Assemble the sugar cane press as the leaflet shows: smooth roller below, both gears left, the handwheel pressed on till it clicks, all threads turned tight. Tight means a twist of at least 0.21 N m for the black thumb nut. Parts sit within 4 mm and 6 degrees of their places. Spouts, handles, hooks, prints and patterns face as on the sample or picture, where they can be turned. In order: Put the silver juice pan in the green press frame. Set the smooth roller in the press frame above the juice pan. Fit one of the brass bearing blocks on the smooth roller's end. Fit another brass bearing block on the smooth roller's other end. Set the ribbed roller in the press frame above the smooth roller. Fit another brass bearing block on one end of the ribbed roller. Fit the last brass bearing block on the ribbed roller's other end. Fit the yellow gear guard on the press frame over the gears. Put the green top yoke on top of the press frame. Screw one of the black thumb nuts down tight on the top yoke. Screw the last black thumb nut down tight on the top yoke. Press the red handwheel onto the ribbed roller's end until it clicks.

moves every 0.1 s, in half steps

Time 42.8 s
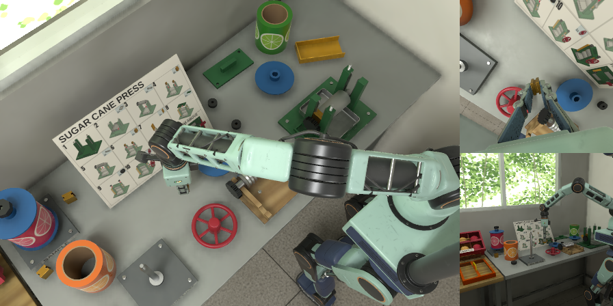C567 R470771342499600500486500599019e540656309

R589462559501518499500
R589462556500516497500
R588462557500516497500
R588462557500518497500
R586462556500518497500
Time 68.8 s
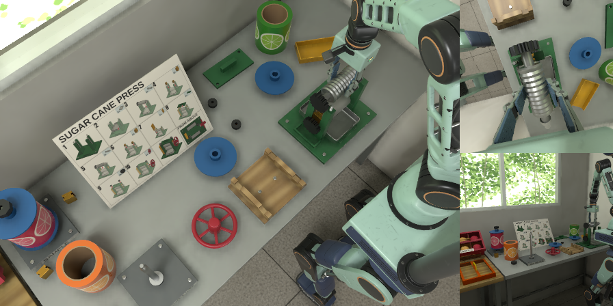C567 R578748409500600500432500573050e585622341

R501490499
R500498497
R502506496
R502508496499500499500
R501504499
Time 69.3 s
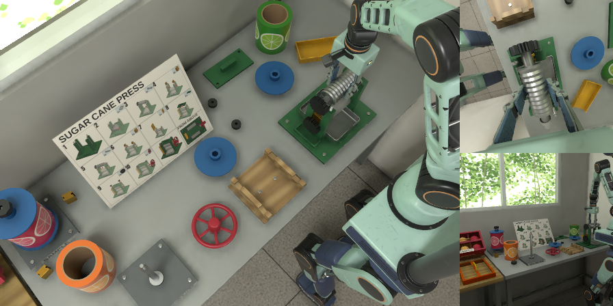C567 R579751408501600499432501573050e583623343

R500508500
R501516499
R500528497
R501538499
R501532499
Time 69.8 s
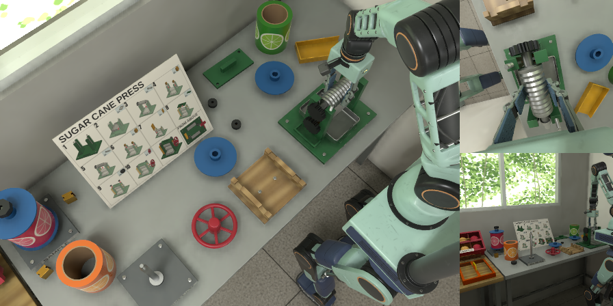C567 R578761408501600499432501573050e578627348

R501518499
R500502497
R500496497
R500492500
hold
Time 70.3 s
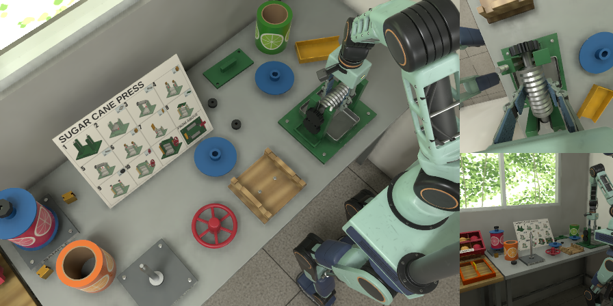C567 R578766408501600499432501573050e576629352

hold
hold
R501486499500500500500
hold
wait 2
R500500500500500500514
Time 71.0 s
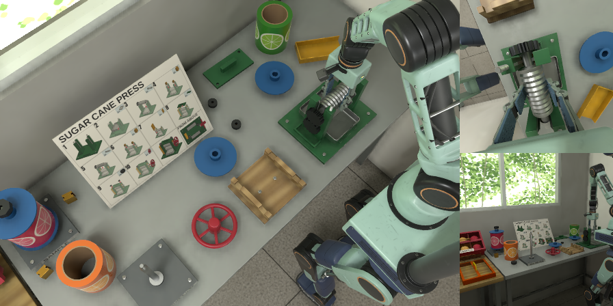C567 R578766408501600499432501573050e576629351

hold
hold
hold
R500490497500500500500
R501462499
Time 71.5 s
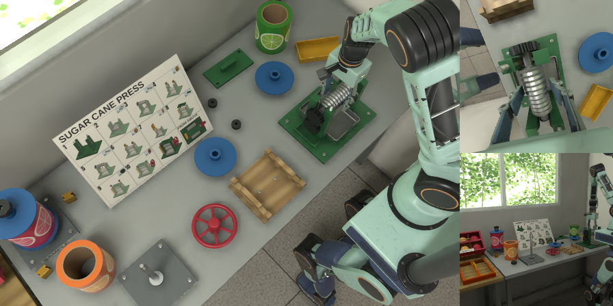C567 R578765408501600499432501573064e576629351

R501434499
R500416500
R499410501
R500412500
R500428500
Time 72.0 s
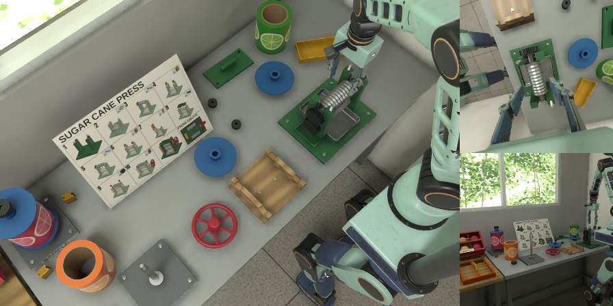C567 R578743408500600500432501573064e589621339

R500462500
hold
hold
hold
hold
B500502500
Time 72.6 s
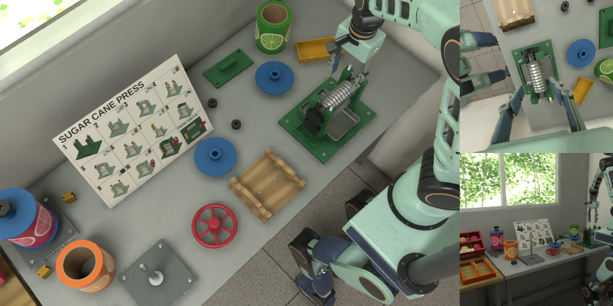C567 R579738408501600499432501573064e591620337

B501506500
B501509500
B501512500
B501515499
B502519499
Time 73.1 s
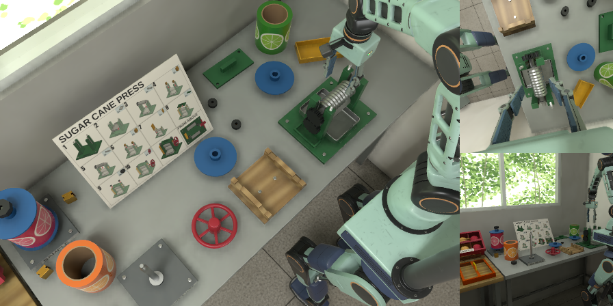C567 R574738405501600499432501573064e587620334

R500500500 B502522500
B503524500
B503526499
B503528499
B503530500
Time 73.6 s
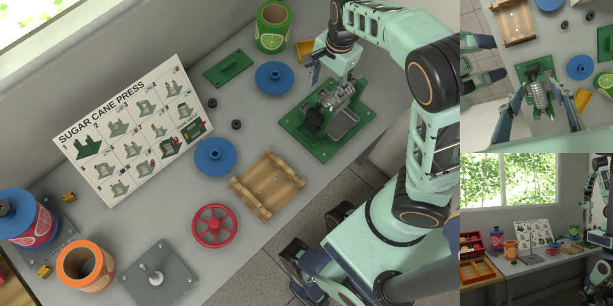C567 R563738398501600499432501574064e575620327

B503532500
B503534499
B504536499
B504537499
B504538499
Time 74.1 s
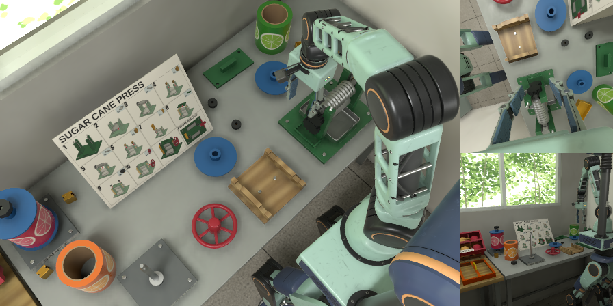C567 R547738387501600499432501574064e559620316

B504538499
B504538499
B504538499
B504539499
B504538499
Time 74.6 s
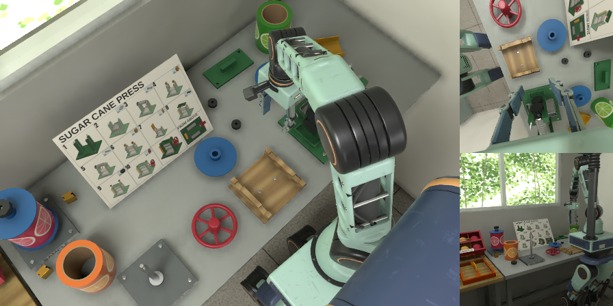C567 R530738376501600499433501574064e542620304

B504537499
R500500500 B504536500
B503535500
B503533499
B503531499
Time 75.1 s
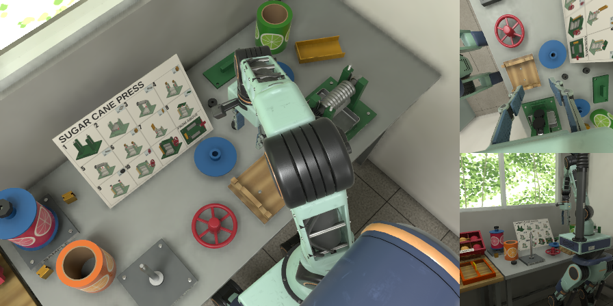C567 R513738365501600499433501574064e525620294

B503529499
B503527499
B503525500
B502523500
B502520500
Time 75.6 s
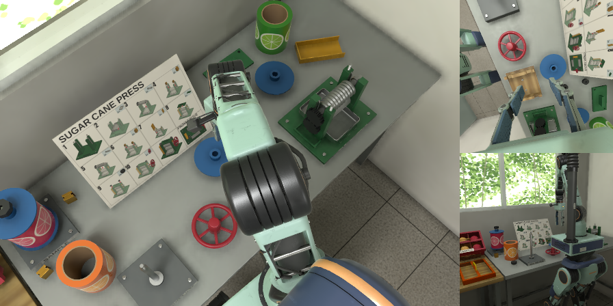C567 R501738357501600499433501574064e513620286

B502516499
B502513499
B501510500
B500507500
B500504500
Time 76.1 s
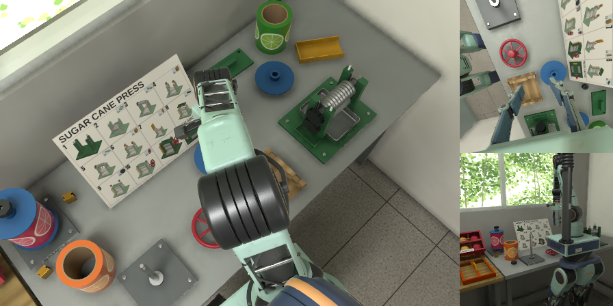C567 R496738353501600499433501574064e507620282

hold
hold
hold
R497488500500486500470
R493478499501472501500
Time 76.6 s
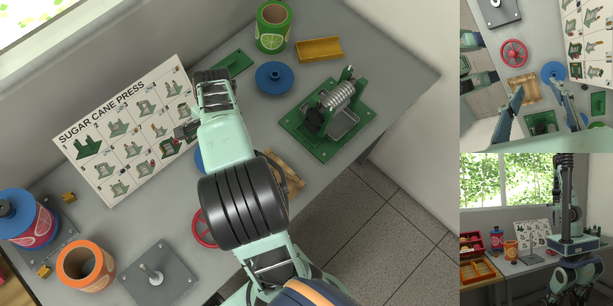C567 R495737353501600499430501572063e508619281

R486480494501466501500
R477490491501464501500
R468502490500464500500
R463510488500464500500
R461512485501462501500
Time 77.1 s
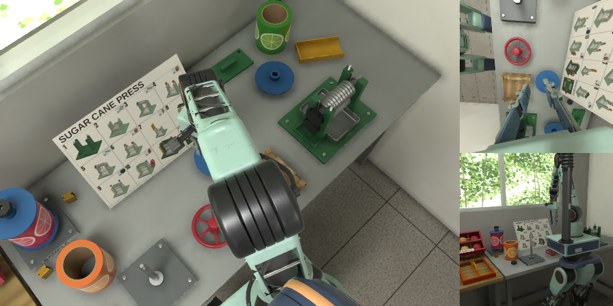C567 R488736351500600500410500544034e510619280

R462512484500464503500
R462512487500464503500
R461514488501464501500
R461512485501464501500
R461512485500462503500
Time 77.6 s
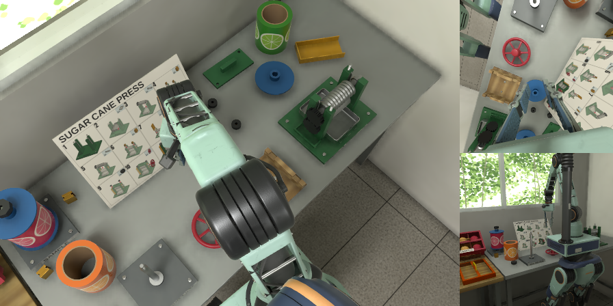C567 R477739347499600501401499510034e507619280

R462512487500464503500
R462512487501464501500
R462512487501464501500
R462512487501464501500
R462512487500464503500
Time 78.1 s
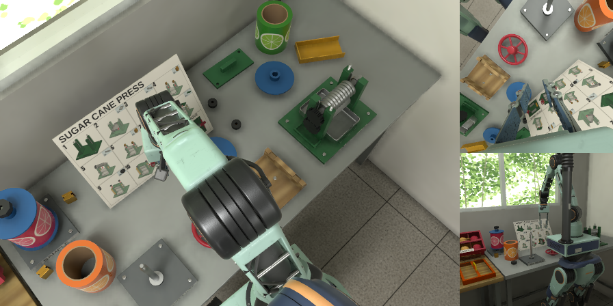C567 R468742343498600502402498479034e503621281

R461512485500464503500
R462514487501464501500
R462512487501462501500
R461512485500462503500
R461512485500464503500
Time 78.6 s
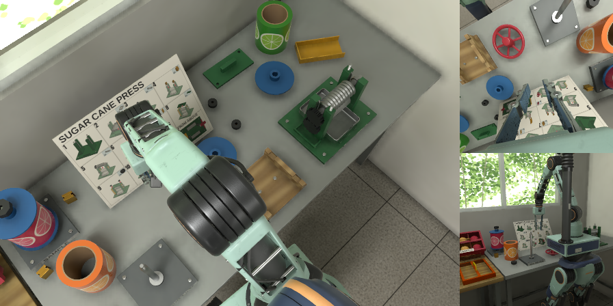C567 R457745340496600501416497446034e499622282

R462512487501464501500
R462512487501464501500e479508501
R462514487500464503500e479510501
R461512485500464503500
R462512487501464501500
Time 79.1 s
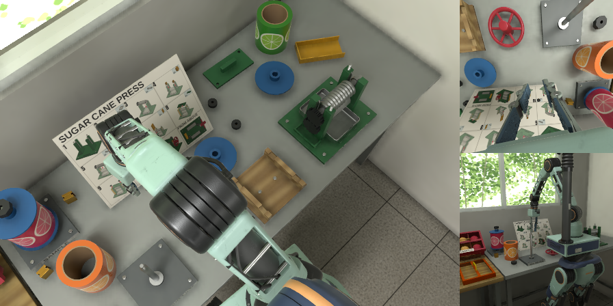C567 R445749335494600500443497418034e493625283

R462512487501464501500
R461512485501464501500
R462512487500464503500
R462512487500464503500
R462512487501464501500
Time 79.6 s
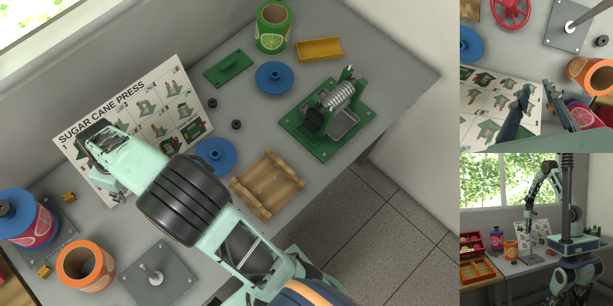C567 R435752332493600499471497404034e488628285

R461512485501462501500
R462512487500464503500
R462512487500464503500
R462514487501464501500
R461512485501464501500
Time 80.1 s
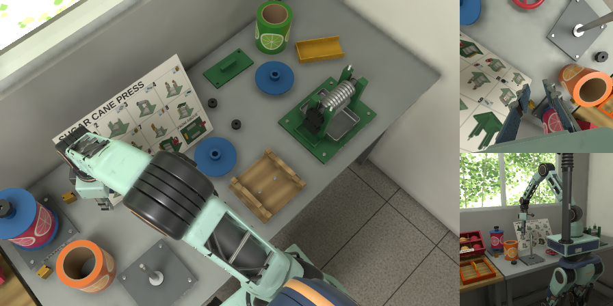C567 R424756328493600497510498400034e483632288

R461512485501464501500
R462512487500464503500
R463514491500464503500
R460520502500466503500
R455526511501470501500
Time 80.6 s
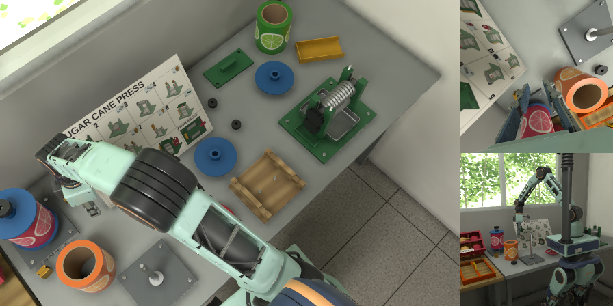C567 R413760326493600496543499410034e477638292

R453528518501482501500
R455528522
R456528524
R457530522e465542512
R457530522e466544511
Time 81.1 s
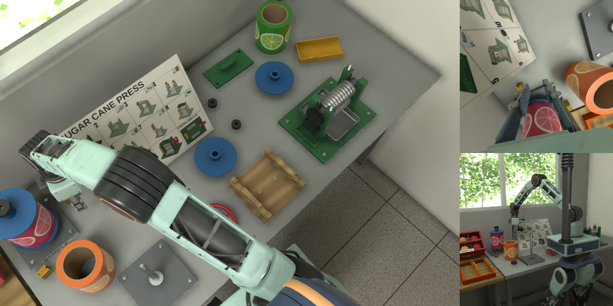C567 R400768331493600495550499414034e467649297

R457530525e469546514
R460530528
R463530528
R464530529
R467528527
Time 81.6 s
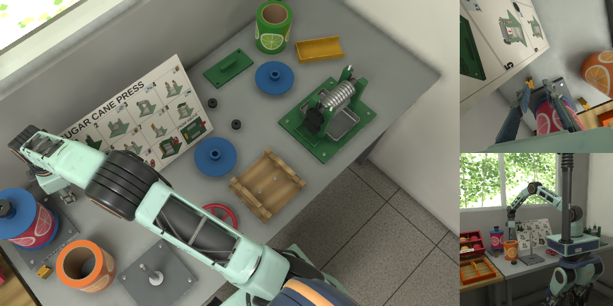C567 R389776339493600495550499414034e459663302

R480518517
R493506504
hold
hold
R493522501
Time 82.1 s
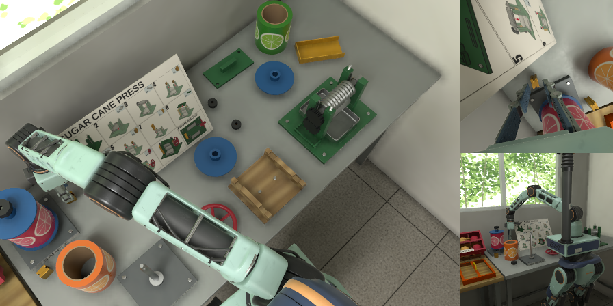C567 R387779341493600496550500414034e457667304

R489542503
R490550501
R493540501
R497526500
R500512500
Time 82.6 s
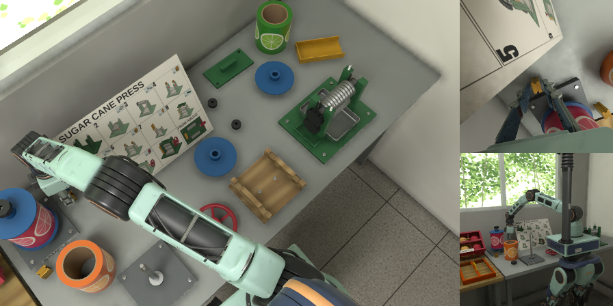C567 R384789341493600496550500414034e454675305

R500504500
hold
R500500500500500500476
hold
hold
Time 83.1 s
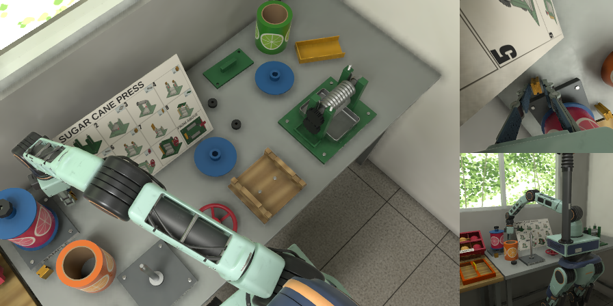C567 R384790341493600496550500414025e454675305

hold
hold
hold
R500496500
R501480501
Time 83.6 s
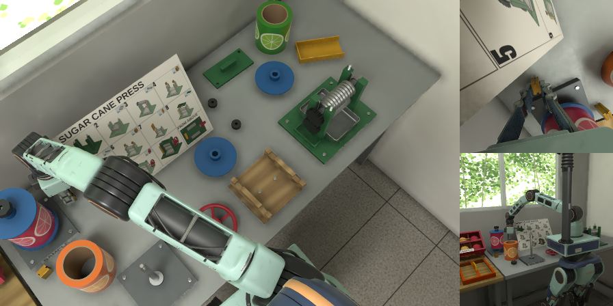C567 R385790341493600496550500414019e454675305

R503460500
R504450499
R507452499
R510456496
R517458492
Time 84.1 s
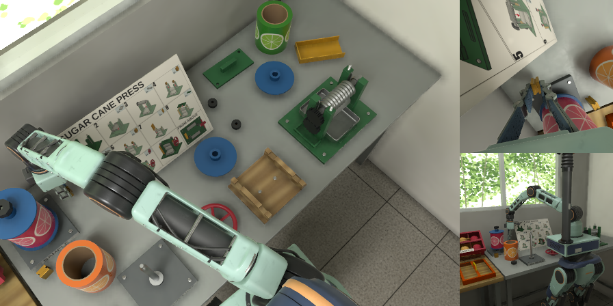C567 R386779341492600496550500413019e458667304

R523464486
R524466482
R526468480
R527468482
R530470482
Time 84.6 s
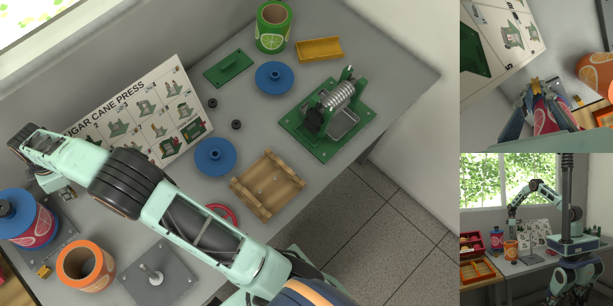C567 R393769336492600496550500413019e463655300

R531472483
R533476485
R534476483e521466482
R536476485e523466480
R536476485
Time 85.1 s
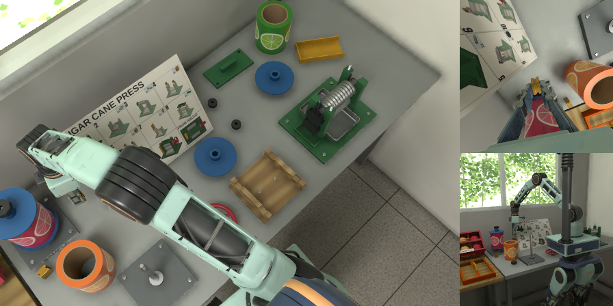C567 R402762332492600496550500413019e470645296

R537474483
R541470485500502500500
R551458498500510500500
R565452515499518499500
R582464529499522499500
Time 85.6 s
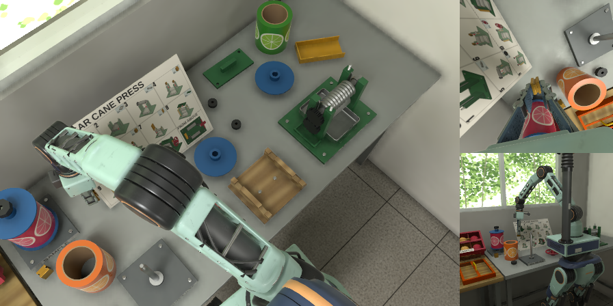C567 R415753330492600496544501410019e481634292

R594482539499522499500
R599490543499522499500
R601490546500524497500
R599490543501524499500
R599490543501524499500
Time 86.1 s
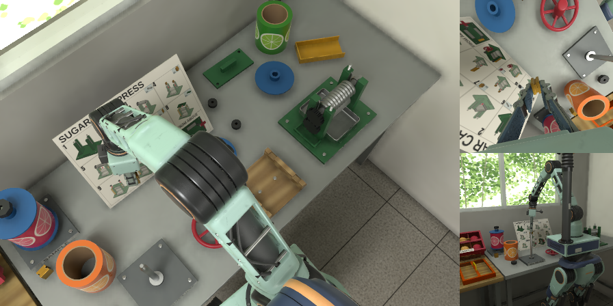C567 R442750342491600498523500403019e496626292

R600490545499524499500
R600490545499522499500
R600490545500522500500
R600490545501524499500e527492499
R599490543500524497500
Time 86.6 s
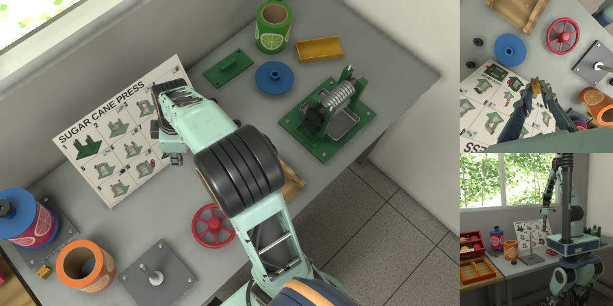C567 R470747354490600500500500400019e506623293

R597492542500524497500
R600490545501524499500
R600490545500524500500
R600490545500524500500
R600492545501524499500
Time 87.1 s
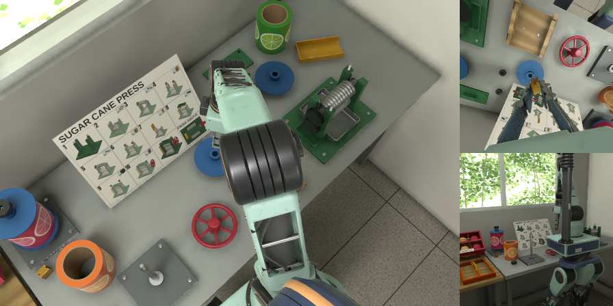C567 R498745366491600502477500403019e513622296

R600492545501522499500
R601490543499522499500
R600490545499524499500
R600492545501524499500
R599492543501524499500
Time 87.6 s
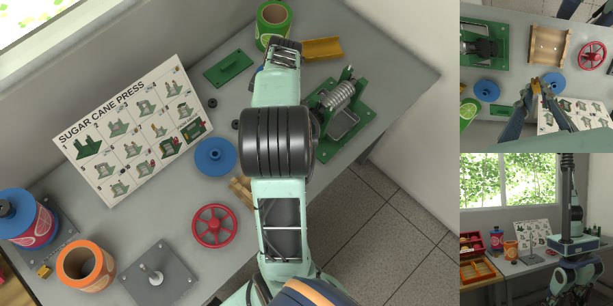C567 R523743377491600503458499409019e518625305

R599490543501524499500e512518541
R600490545501524499500
R599492543501524499500
R600492545500524500500
R596494543500522500500
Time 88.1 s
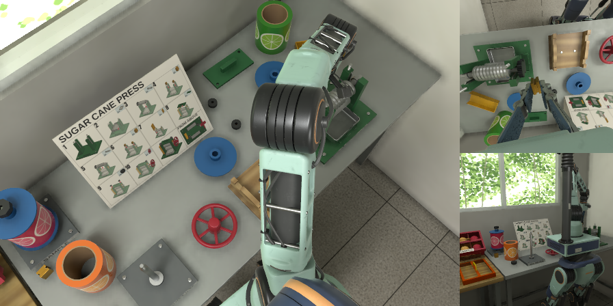C567 R553740391493600505437499422019e524631317

R582506535501522499500
R562518526501520499500
R534514514501512499500
hold
R497498500
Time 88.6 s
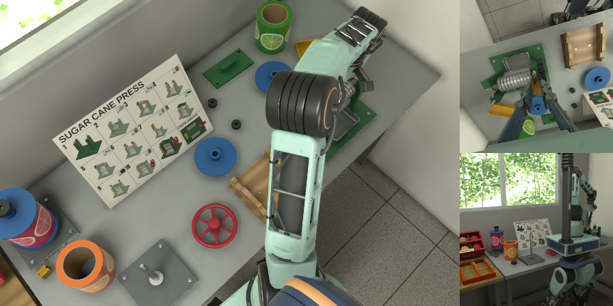C567 R568743397493600506427499432019e530637325

hold
hold
hold
hold
R500502500503502500500
R499506499
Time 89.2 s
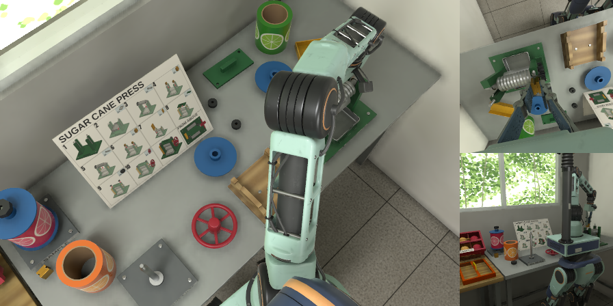C567 R567743397494600506427500432019e529636325

R500508497
R500510500
R500510500
R500510500
R500510500
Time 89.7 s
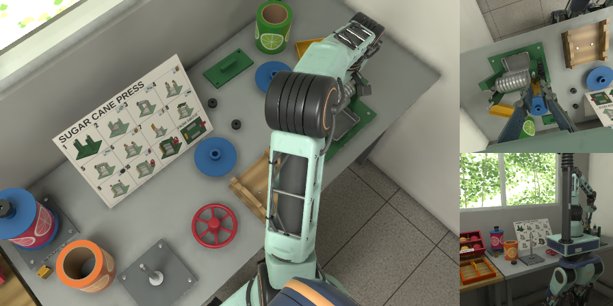C567 R567746397494600508426501432019e530637325

R500498500
hold
hold
hold
hold
hold
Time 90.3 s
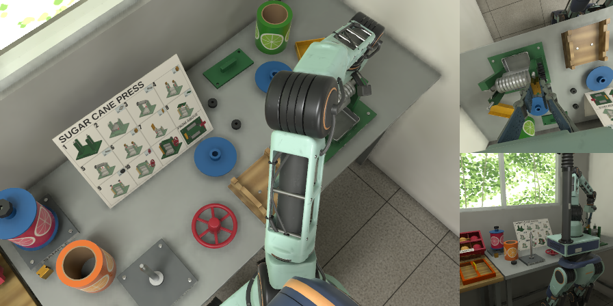C567 R567746397494600507426500432019e530637325

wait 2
R499498499
R499500499
R500504500
R500508500
R501510499
